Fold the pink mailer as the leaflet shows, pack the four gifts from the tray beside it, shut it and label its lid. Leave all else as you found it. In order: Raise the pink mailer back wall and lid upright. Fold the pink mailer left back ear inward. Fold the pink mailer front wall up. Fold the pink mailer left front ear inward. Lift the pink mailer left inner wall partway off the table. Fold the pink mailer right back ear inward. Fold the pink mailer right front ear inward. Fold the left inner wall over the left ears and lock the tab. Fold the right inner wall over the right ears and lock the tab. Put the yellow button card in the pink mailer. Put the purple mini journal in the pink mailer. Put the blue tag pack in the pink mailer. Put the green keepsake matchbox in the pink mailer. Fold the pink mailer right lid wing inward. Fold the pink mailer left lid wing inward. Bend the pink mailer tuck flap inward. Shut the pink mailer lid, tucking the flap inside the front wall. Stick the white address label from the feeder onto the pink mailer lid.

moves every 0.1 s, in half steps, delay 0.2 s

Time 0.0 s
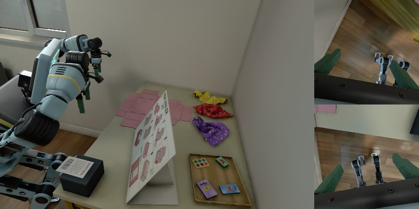C530 R424614434500600500513500401110e412596367 L403624551500600500514500401110e329586563

hold
E490506
E464520
E431537
E405552
E395557
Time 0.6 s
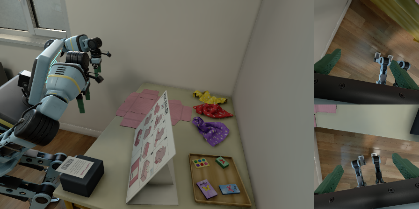C530 R424614434500600500513500401110e412596367 L403624551500600500514500401110e329586563

E406551
E436535
hold
hold
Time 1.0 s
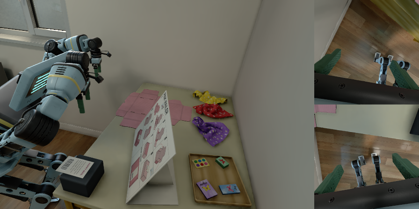C530 R424614434500600500513500401110e412596367 L403624551500600500514500401110e329586563

hold
hold
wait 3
R500496500 L500496500
R498490501e498490501 L498490501e499492502
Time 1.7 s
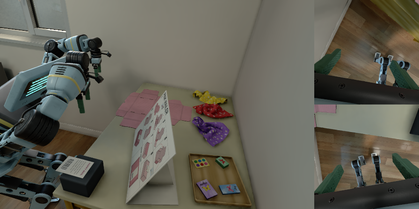C530 R424614434500600500513500401110e412596367 L403624551500600500514500401110e329586563

R498482501e496482499 L498482501e499484504
R498474501e494474500 L498474499e499476502
R499468498e492468500 L499468498e498468501
R499462498e492462500 L500462500e498460501
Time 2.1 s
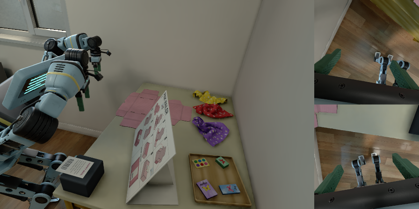C530 R424611434500600500513500401110e411592367 L402620551500600500514500401110e329583564

R498456501e490458501 L498456501e496456499
R498450501499500498500e489454505 L500450500499500498500e497454497
R500450500e489454505 L500450500e499454496
R500452500e490456503 L500454500e499456496
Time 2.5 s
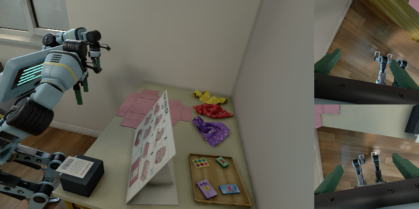C530 R423601434501600500513500401110e409583368 L402610551501600500514500401110e329573563

R500460500e490458503 L500460500e499458498
R501462502e492460502 L500460500e499458498
R502460501e492460502 L500460500e499456496
R500458500e492460500 L500460500e501458496
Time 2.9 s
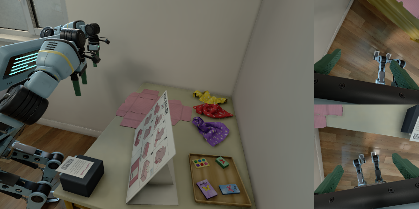C530 R423591434501600500513500401110e407573369 L402600551501600500514500401110e328564562

R500462500e492460500 L502462499e501460498
R500460500e492460500 L502460499e501458498
R502460499e492460500 L500460500e499460498
R502458499e492458500 L500458500e499460496
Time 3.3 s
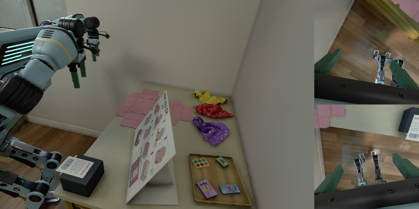C530 R424582434501600500513500401110e405564369 L402592551501600500514500401110e328554562

R500460500e492460500 L500460500e501460496
R500460500e492460500 L500460500e499460496
R500462500e494462500 L500462500e499462498
R500458500e492458502 L500458500e501460498
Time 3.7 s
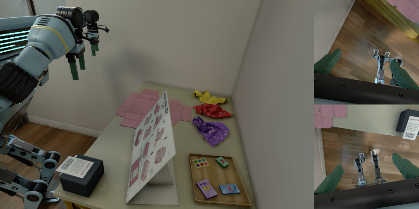C530 R424573434501600500513500401110e403555369 L402583551501600500514500401110e328546561

R500458500e492458502 L500458500e501460498
R500458500e492458502 L500458500e501458496
R500458500e492458502 L500458500e499458496
R500456500e492458502 L500458500e501460498
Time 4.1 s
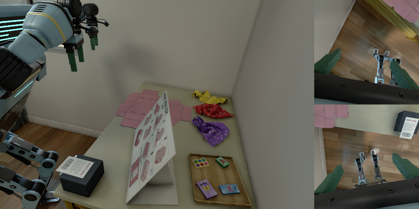C530 R424564434501600500513500401110e401546370 L402573551501600500514500401110e328537560

R501454502e492456502 L500454500e499458498
R499456502e492458502 L500456500e499456496
R500456500e492458500 L500456500e499456496
R499458498e494458500 L500460500e499458496
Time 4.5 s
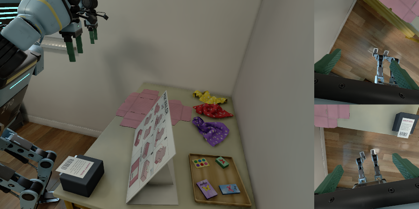C530 R424554434501600500513500401110e400536371 L402563551501600500514500401110e328527560

R500456500e492458500 L500456500e497456497
R500454500e492456502 L500454500e497454497
R498452501e490454503 L500452500e497452495
R500458500e492458500 L500458500e497452495
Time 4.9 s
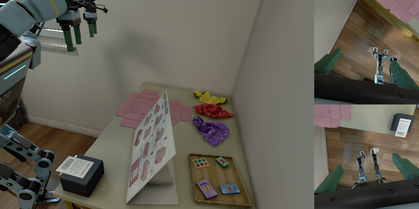C530 R423544434501600500513500401110e398527371 L402554551501600500514500401110e328518559

R500458500501500498500e490460503 L499458498e495454495
R500458500e488460503 L500460500e497456495
R500462500500500500500e489462505 L500462500e497458497
R502468499e489462505 L500468500e497458497
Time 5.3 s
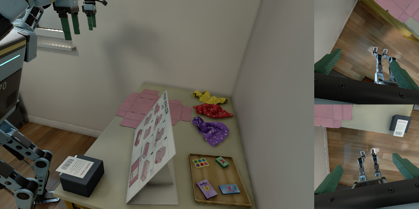C530 R423535434502600501513500401110e395517372 L402544551501600500514500401110e328507558

R502476501e486464502 L502476499e497458497
R502488501501500502500e490476503 L504488501e501472498
R504494501501500502500 L504494501e504486499
R506504500 L502502501501500502500
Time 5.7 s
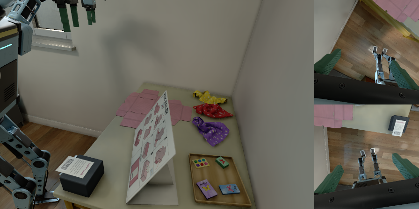C530 R424529434501600501513500401110e393510373 L402539551501600500514500401110e327499557

R502498499500500500500 L502498499
hold
L498494499
hold
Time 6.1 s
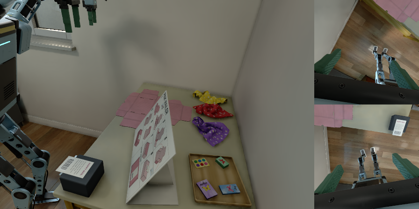C530 R425530434500600500513500401110e393510373 L403540551500600501514501401110e328499557

hold
L499498502
L496498507499500498500
L494500516499498496500
L490502525498496494500
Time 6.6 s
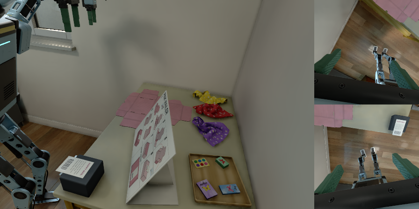C530 R425530434500600500513500401110e393510373 L403539552501600501514501401110e328499557

L488504532498496494500
L485506537498494492500
L485510543497494490500
L482514548497494488500
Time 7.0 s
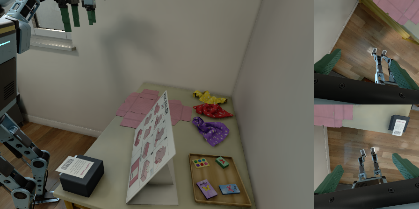C530 R424530434500600500513500401110e393510373 L401540557505600499517499401110e323502561

L478518551497492488500
L478522551496492486500
L480530551496494486500
L480536551494494485500e455548533
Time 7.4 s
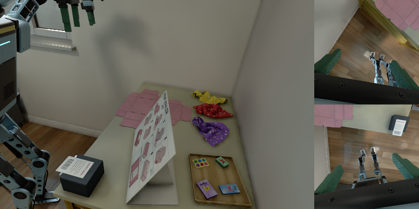C530 R424530434500600500513500401110e393510373 L397544568513599497522494403110e314509569

L483542546493496483500
L488548540493496483500
L492554533492498484500
L498562525492498484500
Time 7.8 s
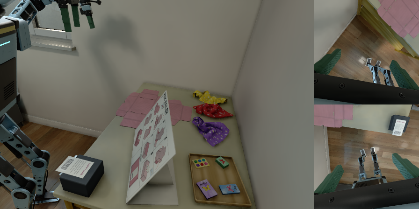C530 R424530434500600500513500401110e393510373 L393553578525597493524487404110e305522576

L507566517492500484500e478584525
L517568508492502484500
L525570500492502484500
R500500500 L531572492492504484500
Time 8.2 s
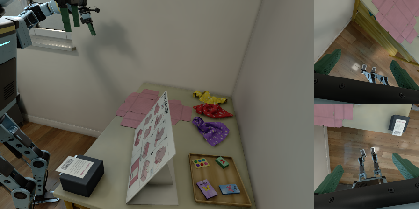C530 R424530434500600500513500401110e393510373 L394567582537592487521478405110e300541582

L539572483492504486500e522604505
L543576476493504489500e529598499
L550576470494504493500e539592492
L553582465495504495500e548590485
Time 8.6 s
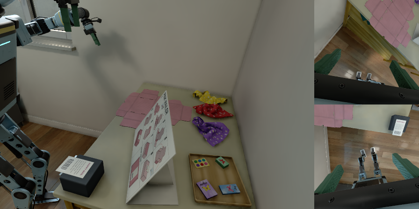C530 R424530434500600500513500401110e393510373 L402582579547586480515469406110e304563584

L554584461498504499500e555586479
L553588459499504504500e561580473
L554586455501504510500e568570467
L553586449504506514500e570564461
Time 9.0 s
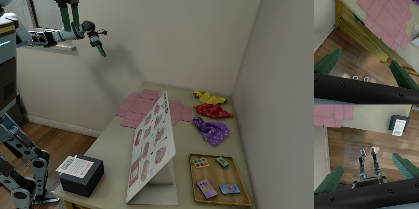C530 R424530434500600500513500401110e393510373 L414600571548584475511466406110e316582579

L547584444506506515500e569556457
L544578441508506516500e569548455
L541572437508506516500e568540453
L541564435510508516500e565534450
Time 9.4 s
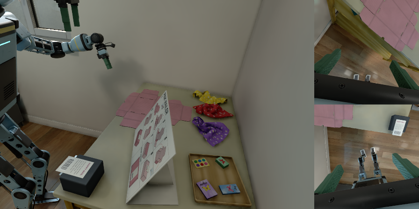C530 R424529434500600500513500401110e393510373 L425618559538589476510471405110e332595570

L536552434512508515500e563526450
L532544435514510513500e559520449
L529536438513510511500e553516451
L528524441515508510500e550508454
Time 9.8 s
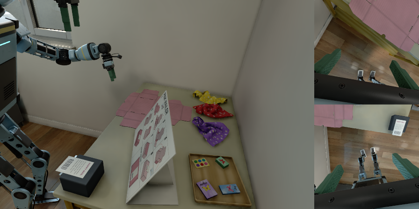C530 R424530434500600500513500401110e393510373 L434631545526595482507480402110e346601559

L522520444515508509500e544506457
L521512453512508507500e538504463
L518510460512506505500e532502467
L515508465509506504500e527502470
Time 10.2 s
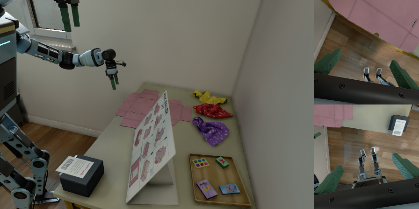C530 R424529434500600500513500401110e393510373 L440635532519598492502491400110e356602550

L511502472507504502500
L507502480507504502500
L505502486
hold
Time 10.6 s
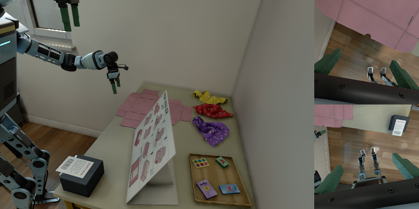C530 R424529434500600500513500401110e393510373 L443637526516599498498498400110e360602544

hold
L500498500
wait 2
B501501500
B504504498
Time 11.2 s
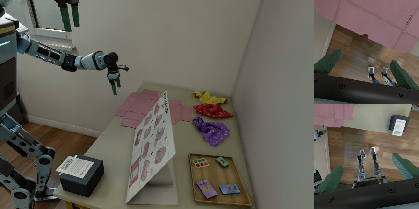C530 R424529434500600500513500401110e393510373 L443637524516599499497499400110e361602544

B508508496
B512513495
B517518494
B521522491
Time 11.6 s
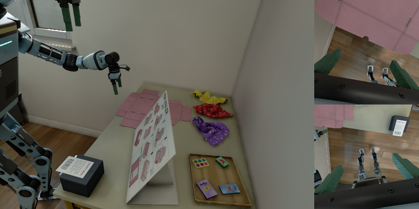C530 R427529436500600501512501401110e395510376 L446636526516599499496499400110e365602547

B524525489
L502502501 B527529489
B530532488
B532534486
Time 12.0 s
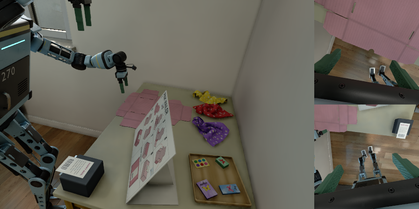C530 R435529444500600501509501400110e402510385 L458636534516599498493499400110e377602557

B534535486
B535536485
B535536485
B535536485
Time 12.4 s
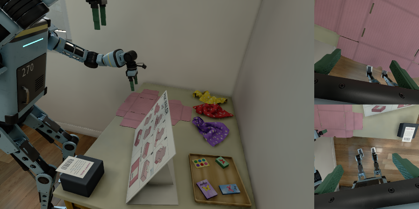C530 R448529456500600500505500400110e412510398 L475637545516599498489499401110e394602571

B534536486
B533535486
B531532487
B529529488
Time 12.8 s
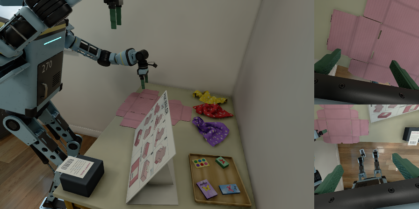C530 R462530468500600500501500400110e423510411 L492637555515599497485499401110e413602585

B525526490
B522523491
B518520492
B514516494
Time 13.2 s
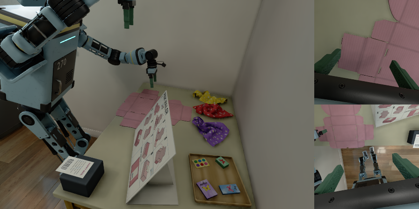C530 R473530476500600500497500400110e432510420 L506637562515599496481499402110e428602594

B510511496
B506506497
hold
hold
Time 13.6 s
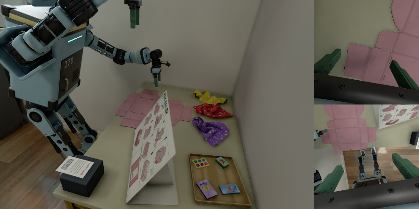C530 R478530479500600500496500400110e436510425 L512637565515599496480499402110e434602598

hold
hold
hold
hold
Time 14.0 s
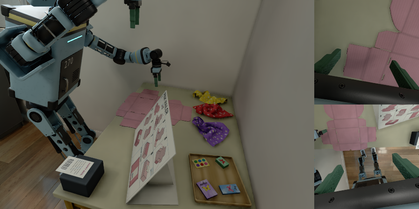C530 R477529479500600500496500400110e436510424 L511637565515599496480499402110e434602598

hold
hold
E505503
E526513
E559528
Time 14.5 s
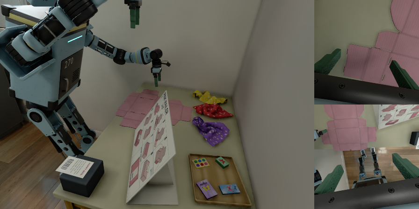C530 R477529479500600500496500400110e436510424 L511637565515599496480499402110e434602598

E590543
E608552
E606552
E584541
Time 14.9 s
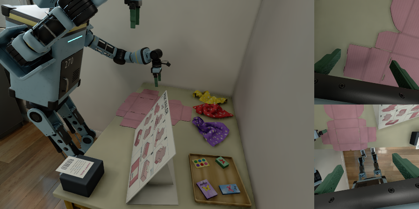C530 R477529479500600500496500400110e436510424 L512637565515599496480499402110e434602598

E551525
hold
hold
hold
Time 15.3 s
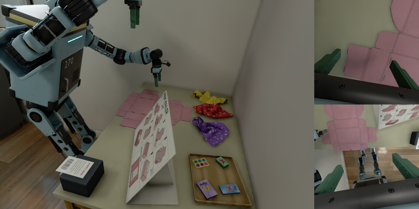C530 R477529479500600500496500400110e436510424 L512637565515599496480499402110e434602598

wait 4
R500502502
R501504506504502501500
R500506512508504501500
R501510518510504502500
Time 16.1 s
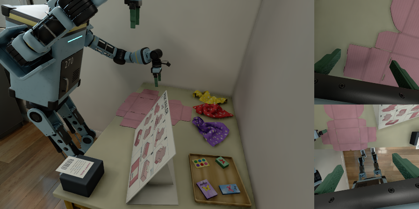C530 R477530479500600501496501400110e436510424 L512637565515599496480499402110e434602598

R499514526512506502500
R498516532515508505500
R497516538519510506500e505510495
R496518544523512508500e505512493
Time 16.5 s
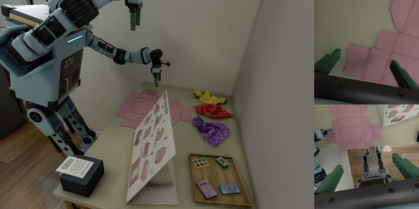C530 R477532484499600509492509401110e437513424 L512637565515599496480499402110e434602598

R493516548524514511500e508516491
R490514553528516513500e509516494
R489514557530520516500
R487512561533522520500
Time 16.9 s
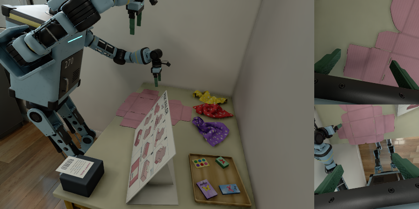C530 R476536494494596526481525405110e439516423 L512636565515599496480499402110e434602598

R482504564534524525500e510528488
R480502563535526529500e510526488
R480494563537528533500e512532488
R480488563537530540500e512534488
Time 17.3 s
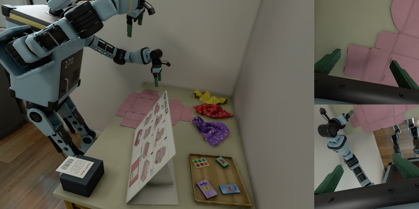C530 R473538507486585550460542418110e441522420 L512637565515599496480499402110e434602598

R480480561538530546500e510534488
R483476558537532554500e510538488
R488468553536532560500e510540488
R494464546537532564500e509544483
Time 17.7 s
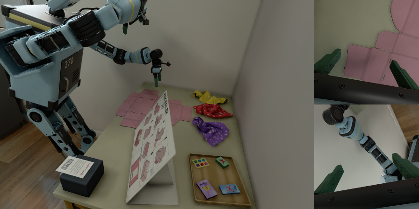C530 R468535521477561576429543444110e444529418 L512637565515599496480499402110e434602598

R499460538535532572500e509544485
R507456530535532576500e505542483
R516460521532530581500
R528464513533528587500
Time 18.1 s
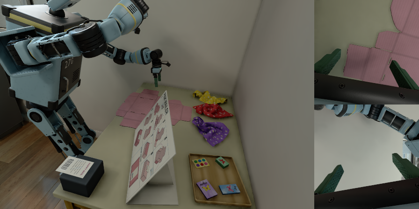C530 R467526531476526594405511472110e445538415 L512636565515599496480499402110e434602598

R538466505532526589500
R545478496531526593500
R553488490531524595500
R560502483531522597500
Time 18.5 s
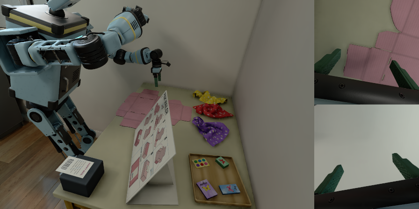C530 R474519533492490599413452488110e446548412 L512637565515599496480499402110e434602598

R566518476530520599500
R566534472530520599500
R565550467530520599500
R560564464529520597500e490542486
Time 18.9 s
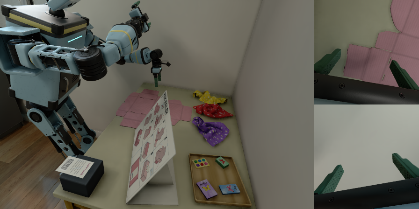C530 R487521529523473593466408482110e446558409 L512637565515599496480499402110e434602598

R552580461527522597500e491536484
R542588461527522595500e490540486
R534606460527524593500e488544488
R522608459526526588500e488536490
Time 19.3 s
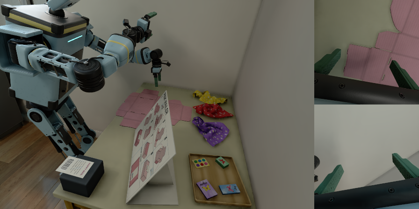C530 R499536521555483582531413461110e444568406 L511637565515599496480499402110e434602598

R513616462522528588500e489532492
R507620465517530585500e494524497
R502616468514534578500e499510504
R495616471510536575500e502504509
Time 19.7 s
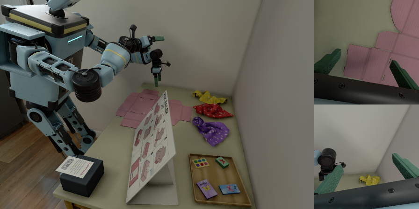C530 R503561512572513568566458438110e441575404 L511637565515599496480499402110e434602598

R487610469507538571500e504500511
R480602466502540564500e504500511
R472594462500540557500e504500511
R467586461498540553500e504500509
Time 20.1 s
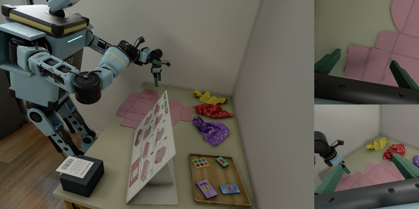C530 R501585505572548549557498418110e442576406 L512637565515599496480499402110e434602598

R463576460497538548500e504500509
R461564460494538542500e504500509
R461556460491536537500e504500509
R460550462490532533500e504500509
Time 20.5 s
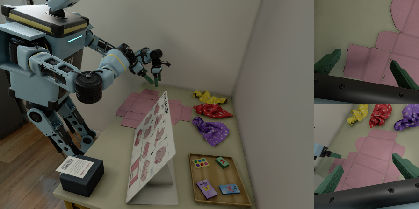C530 R494603496560574529528514405110e442576407 L511637565515599496480499402110e434602598

R462542464491530527500e503500507
R465534469490528522500e503500507
R467528471490524521500e502500509
R472520474491520517500e501500504
